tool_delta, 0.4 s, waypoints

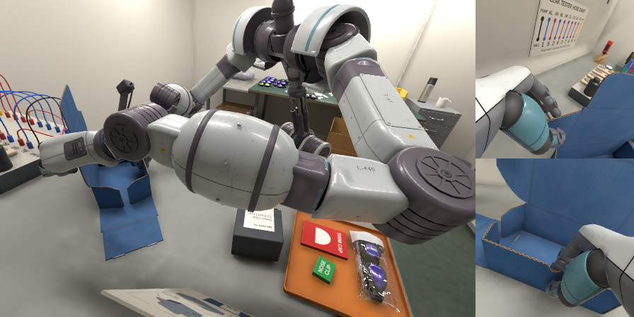R -302 443 652, 12 96 -23, -87 -1 -49, 0, tips 22 48 153, 30 65 154, 6 66 154. L -340 294 427, -39 66 64, 85 -2 53, 19, tips 21 -39 153, 30 -79 154, 5 -78 155. Base. Camera 491, 5 51 86, 100 -9 0

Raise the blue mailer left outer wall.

R500500500500500500500t504528487i498483492m501489494 L500500500500500500516t500509500i500494501m500493500 B500500500
